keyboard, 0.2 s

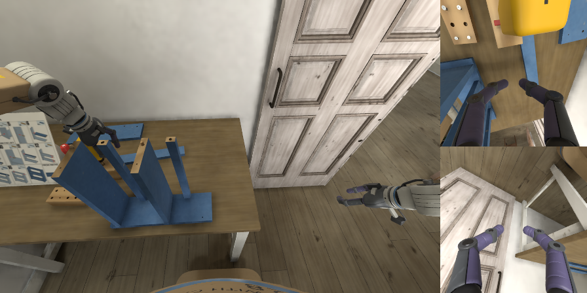R 446 589 293, -18 86 48, -87 9 -49, 34, tips 0 -26 146, 0 25 146. L -384 494 424, 13 97 19, 1 -19 98, 18, tips 0 17 146, 0 -17 146. Base. Camera 675, 0 75 66, 100 0 0

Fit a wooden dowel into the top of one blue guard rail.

L> a26 f37 s29 k4 q1 j2
